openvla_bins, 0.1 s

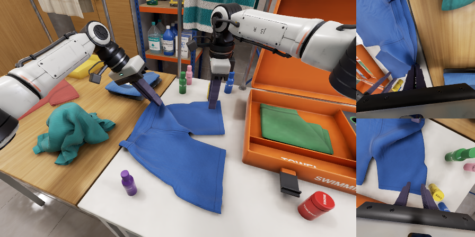R 121 -60 583, 0 74 67, 10 -66 74, 35. L -75 -59 577, 54 59 60, -76 3 65, 3. Base. Head -5 42. Camera 1177, 0 -74 -67

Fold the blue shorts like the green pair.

128 131 130 128 128 128 71 128 128 128 128 128 128 0 128 128 128 128 128
